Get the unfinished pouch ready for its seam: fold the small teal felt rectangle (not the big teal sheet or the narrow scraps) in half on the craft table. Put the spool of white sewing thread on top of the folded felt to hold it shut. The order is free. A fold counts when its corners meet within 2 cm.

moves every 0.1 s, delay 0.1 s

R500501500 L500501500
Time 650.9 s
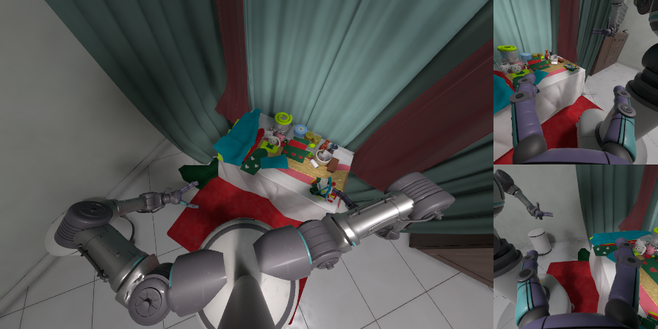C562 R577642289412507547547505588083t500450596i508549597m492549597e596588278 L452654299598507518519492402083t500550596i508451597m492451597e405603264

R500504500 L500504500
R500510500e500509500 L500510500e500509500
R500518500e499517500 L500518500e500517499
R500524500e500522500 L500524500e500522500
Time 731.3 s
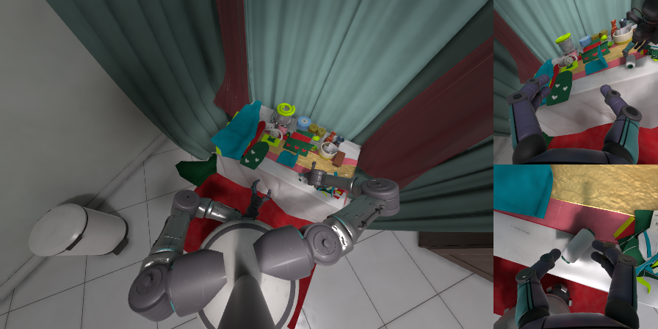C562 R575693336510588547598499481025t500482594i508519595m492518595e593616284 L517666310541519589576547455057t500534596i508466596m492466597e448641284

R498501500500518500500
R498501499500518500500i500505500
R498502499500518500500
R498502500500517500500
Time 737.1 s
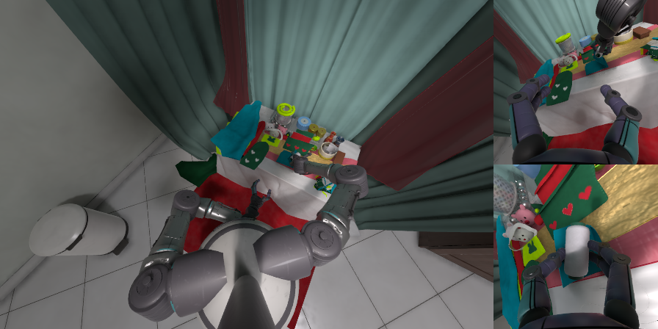C562 R564690362515572568559548435022t500485596i508518597m492517597e580623299 L517666311541519589576547455057t500534596i508466596m492466597e448641284

R487510510488500489500
R488511509487500488500
R490513508487500488500
R492514506488500489500
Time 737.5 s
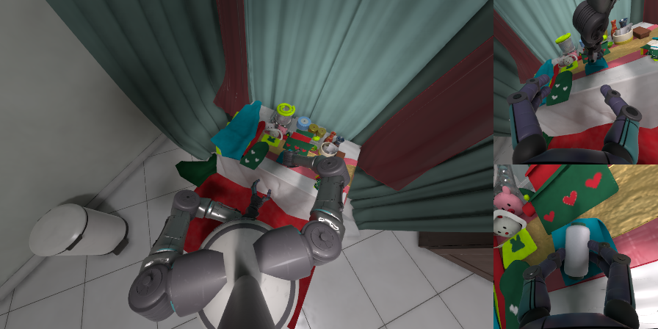C562 R558694366528579555565527429022t500485596i508518597m492517597e568624307 L517666310541519589576547455057t500534596i508466596m492466597e448641284

R494513504489500491500
R496510503491500492500
R498508502494500494500
R499506501496500496500
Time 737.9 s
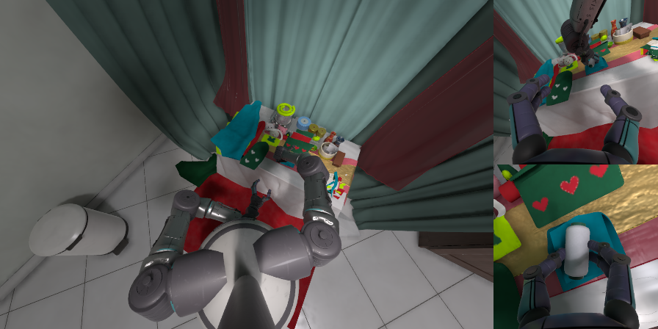C562 R555699368539582542567505426022t500485596i508518597m492517597e555630310 L517666310541519589576547455057t500534596i508466596m492466597e448641284

R499504500
hold
hold
Rt500511497i500491498m500491498
Rt500504499i500497499m500497499
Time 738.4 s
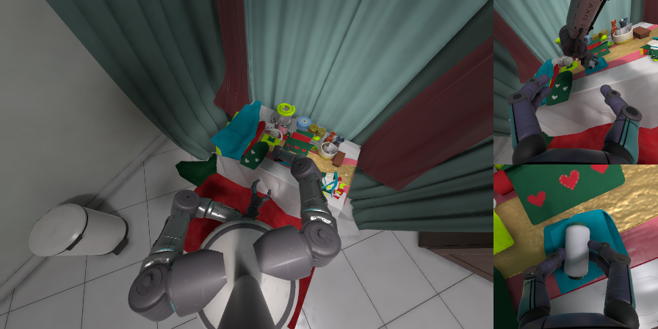C562 R555701368542582539568500426022t500485596i508518597m492517597e551632310 L517666311541519589576547455057t500534596i508466596m492466597e448641284

Rt500499500i500501500m500501500
hold
Rt500499500i500501500m500501500
Ri500501500m500501500
Rt500497500i500503500m500503500
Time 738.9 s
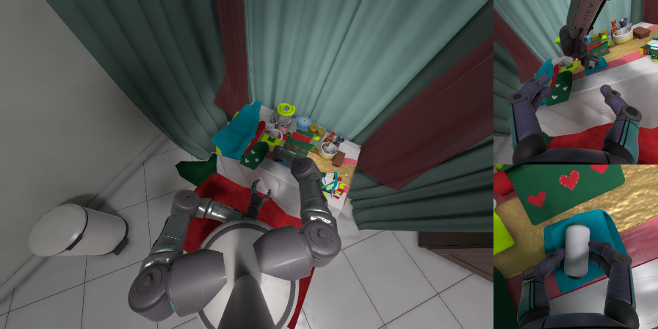C562 R555701368542582539568500426026t500482596i508519597m492519597e551632310 L517666310541519589576547455057t500534596i508466596m492466597e448641284

Rt500493500i500506500m500506500
Rt500491500i500507500m500507500
Ri500505500m500505500
Ri500502500
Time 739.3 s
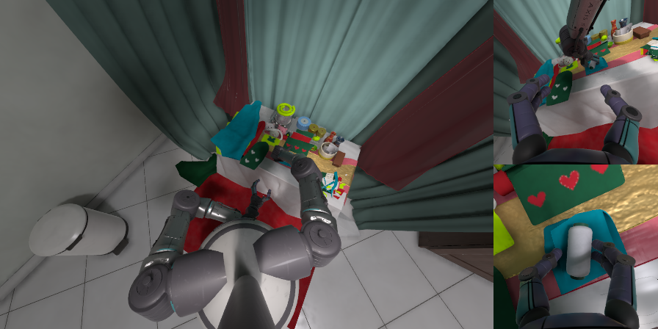C562 R555701368542582539568500426036t500477596i508524597m492523597e551632310 L517666310541519589576547455057t500534596i508466596m492466597e448641284

hold
hold
hold
hold
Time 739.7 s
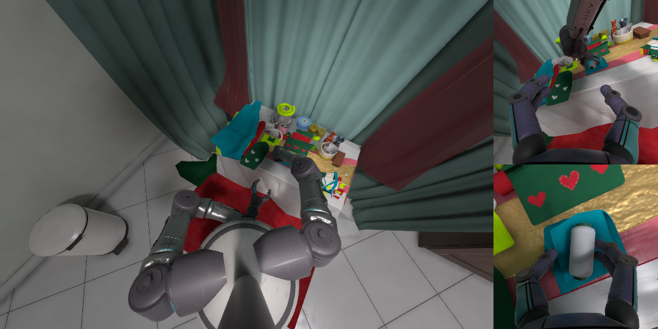C562 R555701368542582539568500426042t500473596i508526597m492526597e551632310 L517666310541519589576547455057t500534596i508466596m492466597e448641284

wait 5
Rt500504500i500496500m500496500
Rt500505500i500495500m500495500
Rt500505500i500495500m500495500
Rt500505500i500495500m500495500
Rt500505500i500495500m500495500
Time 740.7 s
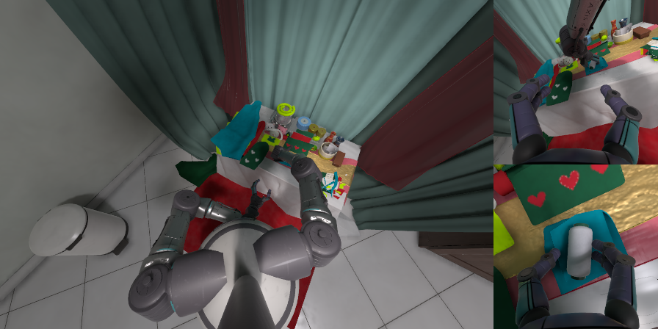C562 R555701368542582539568500426034t500477596i508522597m492522597e551632310 L517666310541519589576547455057t500534596i508466596m492466597e448641284

Rt500505500i500495500m500495500
Rt500506500i500494500m500494500
Rt500505500i500494500m500495500
Rt500502499i500498499m500498499
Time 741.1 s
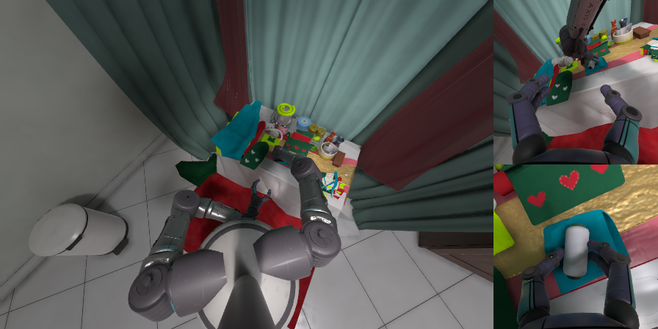C562 R555701368542582539568500426024t500482596i508518597m492517597e551632310 L517666310541519589576547455057t500534596i508466596m492466597e448641284

Rt500507497i500495498m500495498
Rt500513495i500491497m500491497
Rt500516494i500489496m500489496
Rt500514495
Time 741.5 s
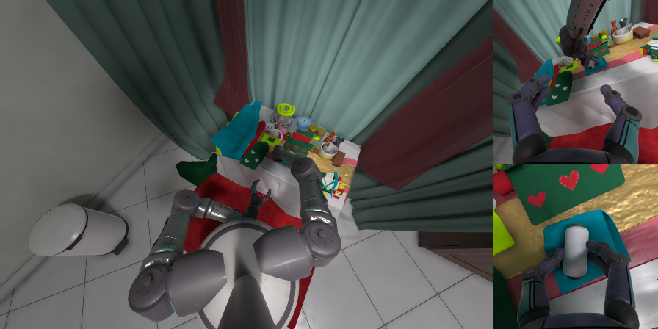C562 R555701368542582539568500426022t500483596i508516597m492517597e551632310 L517666310541519589576547455057t500534596i508466596m492466597e448641284

Rm500488496
hold
Rt500514495
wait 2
R500501500500497500500
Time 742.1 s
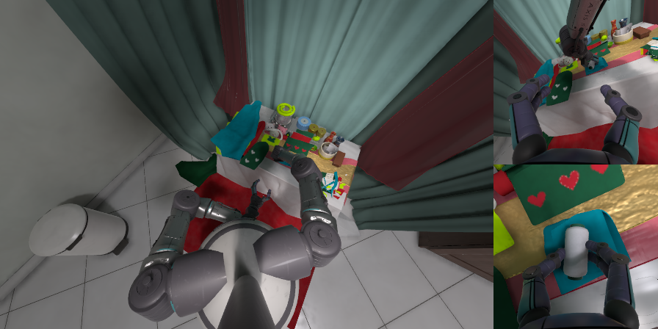C562 R555701368542582539568500426021t500484596i508516596m492516597e551632310 L517666310541519589576547455057t500534596i508466596m492466597e448641284

R501500501499491501500
R501500501499486501500
R500501501499485500500
R500501500499488500500
